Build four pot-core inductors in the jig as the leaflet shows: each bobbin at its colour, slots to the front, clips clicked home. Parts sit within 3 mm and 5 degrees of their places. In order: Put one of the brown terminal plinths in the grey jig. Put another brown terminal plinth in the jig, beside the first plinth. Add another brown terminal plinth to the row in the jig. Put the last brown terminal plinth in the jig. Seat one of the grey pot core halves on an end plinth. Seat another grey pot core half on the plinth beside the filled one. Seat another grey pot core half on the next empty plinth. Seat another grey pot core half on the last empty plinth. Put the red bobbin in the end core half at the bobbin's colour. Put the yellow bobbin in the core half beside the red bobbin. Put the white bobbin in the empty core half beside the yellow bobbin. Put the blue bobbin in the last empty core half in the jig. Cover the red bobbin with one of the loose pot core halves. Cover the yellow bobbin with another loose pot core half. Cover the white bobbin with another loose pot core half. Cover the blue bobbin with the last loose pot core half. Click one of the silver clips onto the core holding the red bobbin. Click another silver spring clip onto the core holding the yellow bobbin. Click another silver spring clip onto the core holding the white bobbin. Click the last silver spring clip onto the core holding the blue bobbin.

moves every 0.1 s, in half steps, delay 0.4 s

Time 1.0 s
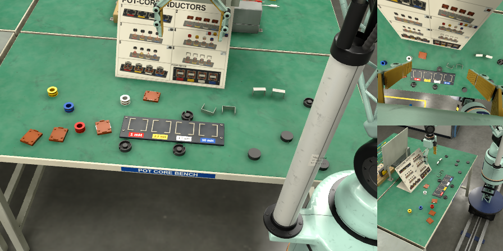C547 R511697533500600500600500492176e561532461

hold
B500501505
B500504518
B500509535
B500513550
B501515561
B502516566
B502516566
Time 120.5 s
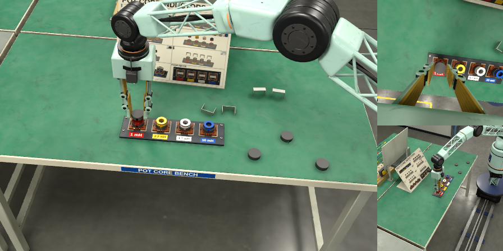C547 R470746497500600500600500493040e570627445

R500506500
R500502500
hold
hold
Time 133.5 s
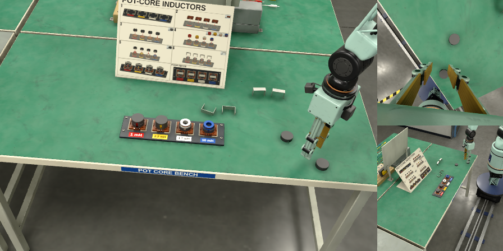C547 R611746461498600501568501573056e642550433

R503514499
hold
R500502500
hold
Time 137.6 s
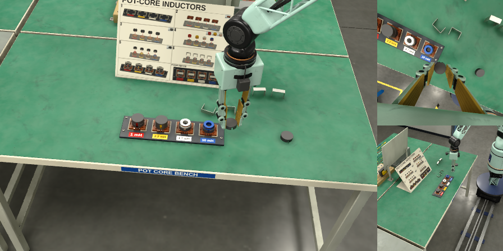C547 R542739484502600499598498521040e612570438

R423516525502518505500
R446522517502512505500
R467524508502508505500
R486520503
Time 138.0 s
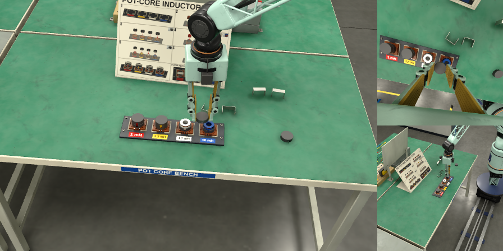C547 R520740491502600499600498502040e599583441

R497510501
R502504501
R502502501
hold
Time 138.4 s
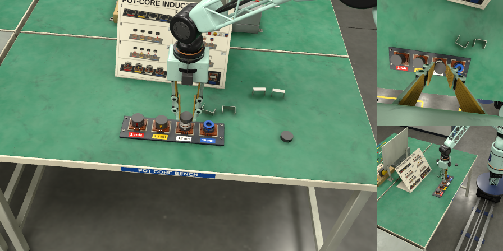C547 R510744494501600499600498493040e592592444

hold
R498510499500502500500
R498518499500504500500
R497520501
R500514500
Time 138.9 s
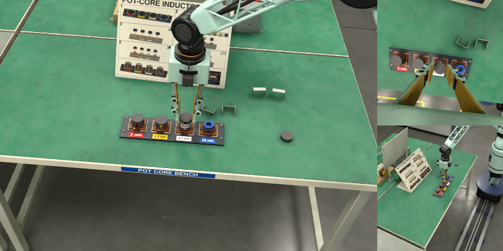C547 R510745494500600500600500493040e592592444

R500514500
R500512500
R500508500
hold
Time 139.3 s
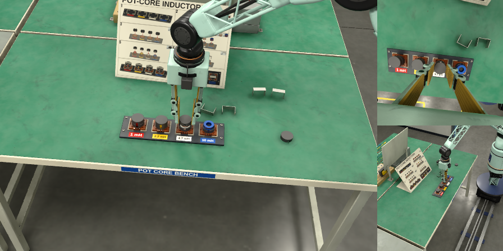C547 R509748494500600500600500491040e591594445

hold
hold
R500502500500500500515
hold
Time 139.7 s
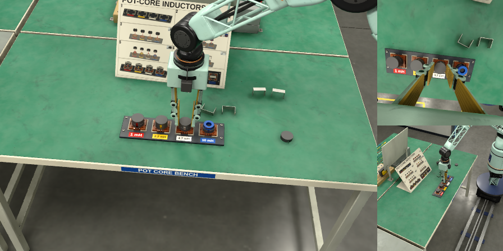C547 R509751494500600500600500491040e590595445

hold
hold
hold
hold
hold
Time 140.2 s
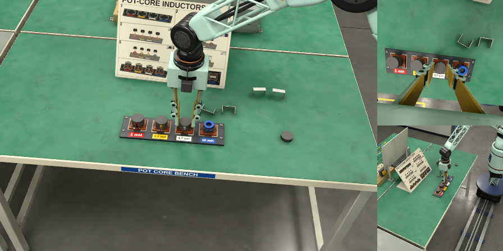C547 R509751494500600500600500491045e590595445

hold
R500484500
R504470500
R533466498500498500500
R564472495500494500500
R591478493500492500500
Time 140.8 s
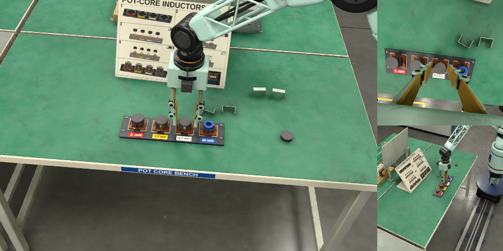C547 R509751494500600500600500491056e590595445

R602484491499492497500
R608492493499492497500
R609494492497490497500
R609496492497490497500
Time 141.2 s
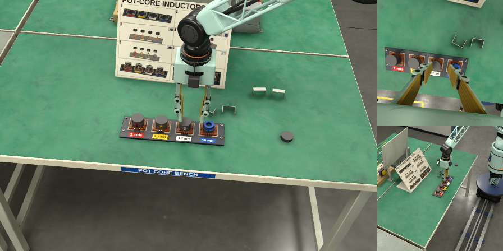C547 R516745494499600500600501493056e596588444

R608500493498492495500
R609500492500492496500
R606502493500490496500
R608504493498490495500
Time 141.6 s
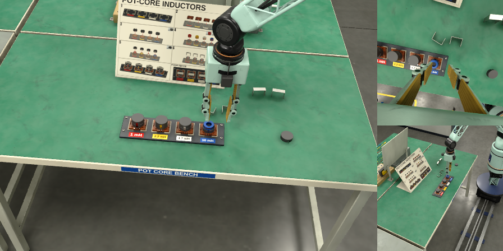C547 R536742492498600501600502499056e609575443

R608508493498492495500
R606512493500492496500
R602516493500492496500
R588520494498492495500
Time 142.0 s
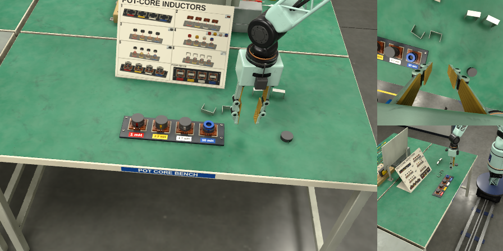C547 R562742491498600501600502507056e621566443

R573526495498494495500
R546530497500496496500
R524530499
R507522498500498496500
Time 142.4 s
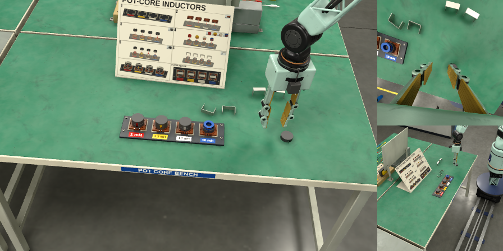C547 R585745489498600501599502513056e632561445

R503514499
hold
hold
hold
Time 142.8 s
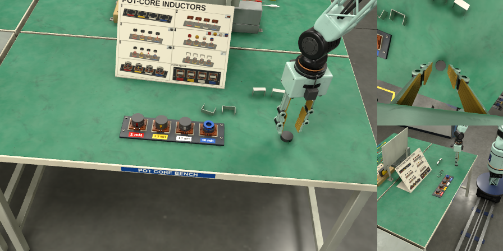C547 R596750488498600500599502517056e635561449

hold
hold
R498518499
R497534501500502500500
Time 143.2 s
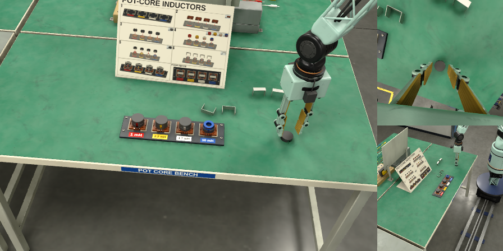C547 R596752488500600500598500518056e633563449

R499534502
R500518500
R500508500
hold
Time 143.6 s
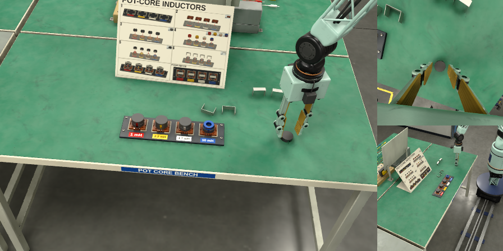C547 R596753488500600500598500518056e632564450

hold
R501498498500500500471
hold
hold
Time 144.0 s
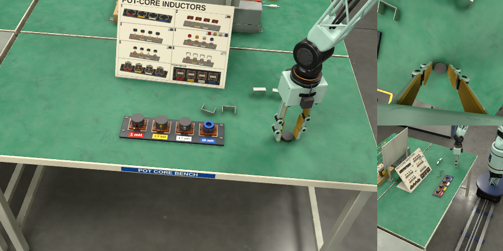C547 R596759488500600500599500517056e630567453

hold
hold
hold
hold
hold
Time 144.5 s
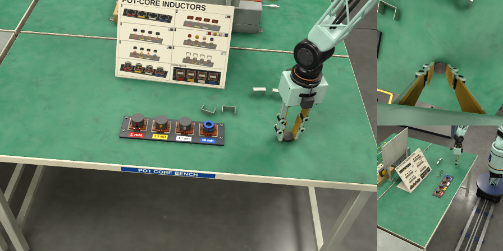C547 R596759488500600500599500517041e630567453

R498486499
R494468500500502500500
R478448502500506500500
R455440506500508500500
R431446505500508500500
R413456507500508500500
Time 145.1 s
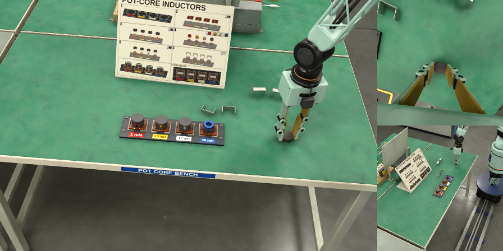C547 R596758488500600500599500517040e630566452

R405468507500508500500
R400476508499510502500
R398484507499510504500
R398488507500508504500
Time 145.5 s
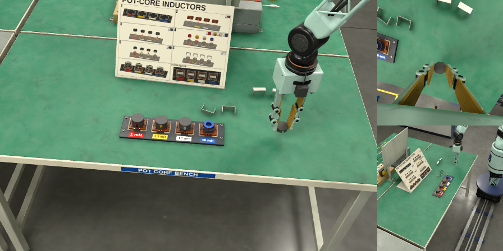C547 R589747489500600500599500512040e632561445

R398494509501508503500
R398498507501510503500
R400504508500510504500
R407508506500508504500
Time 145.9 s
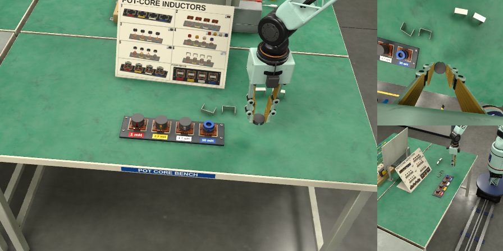C547 R566740490502600499600498504040e623565442

R420514507502506505500
R434518504502506505500
R458522503
R480526503500502504500
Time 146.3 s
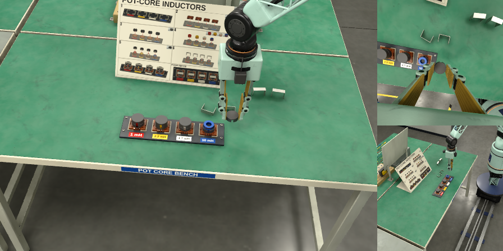C547 R545739492502600499600498497040e612573442

R493520502
R497510501
hold
hold
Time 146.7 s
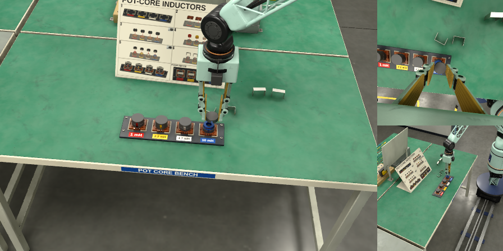C547 R530742493502600500600498493040e603580443

hold
R500510500
R500518500
R498520499
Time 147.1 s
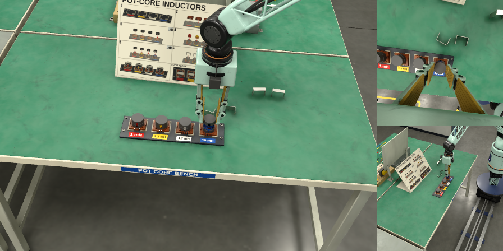C547 R529745493500600500600500493040e602582444

R500516500
R500514500
R500512500
R501506498
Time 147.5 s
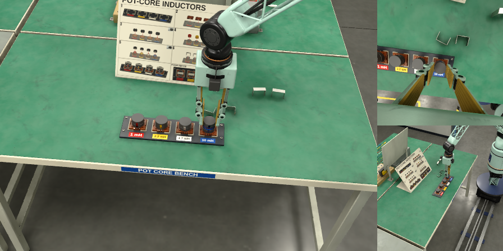C547 R529748493500600500600500493040e601583445

hold
hold
hold
R500502500500500500515
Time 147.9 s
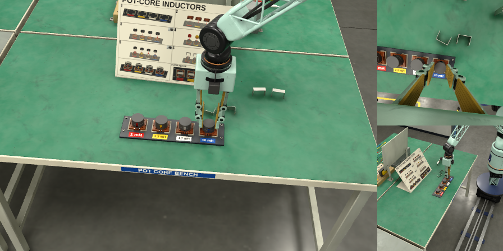C547 R529751493500600500600500493040e600584445

hold
hold
hold
hold
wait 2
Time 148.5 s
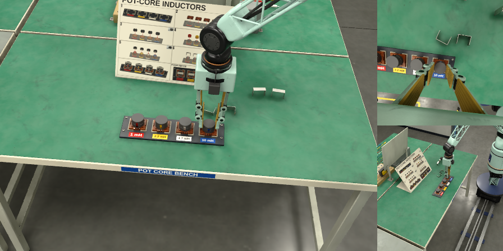C547 R529751493500600500600500493043e600584445

hold
R500486500500500500505
R503472503
R522462515500502500500
R544464530
R566472546500504500500
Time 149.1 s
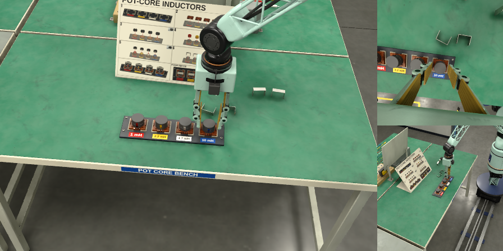C547 R529751493500600500600500493056e600585445

R577482556500504500500
R584490559499504497500
R586494560499504497500
R584494559501504498500
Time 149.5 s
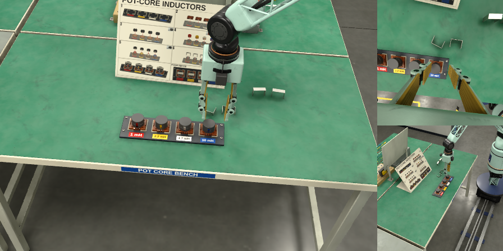C547 R536743497500600500600500492061e605580445

R586496560501504498500
R584500559501504498500
R586502560501504496500
R584502559501504496500
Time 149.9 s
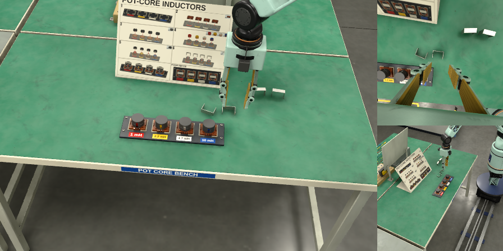C547 R554741510499600500599501488061e616575452

R584504559501504496500
R582508558501504498500
R579512555501504498500
R569514549501504496500
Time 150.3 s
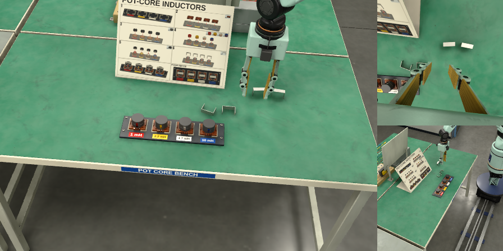C547 R572741523499600500599501485061e627573460

R555516539501504496500
R535522525
R520526514
R507520505
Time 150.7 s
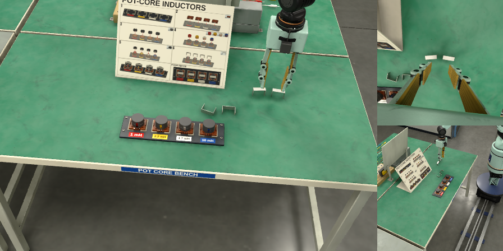C547 R590743535499600499598501483061e637573468

R502508501
R498502499
hold
hold
